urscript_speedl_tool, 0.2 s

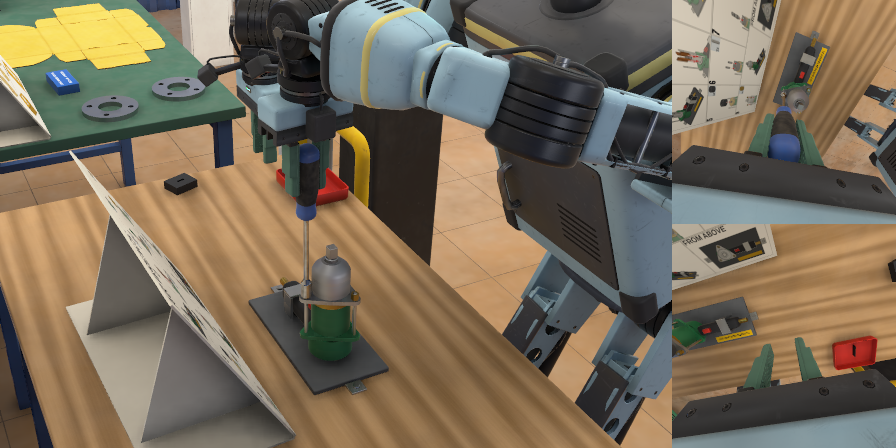R -100 638 1287, 0 100 0, -45 0 89, 31. L -28 551 1023, 0 100 1, 83 0 55, 29. Base. Camera 849, 1 51 86, 100 -2 0

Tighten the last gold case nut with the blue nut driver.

speedl(in_tool([0.000, 0.000, 0.000, 0.00, 0.00, 0.00]), a=5) # right
rq_move(183) # right
speedl(in_tool([0.000, 0.000, -0.023, 0.00, 0.00, -0.35]), a=5) # left
rq_move(255) # left
set_base([0.000, 0.000, 0.00])
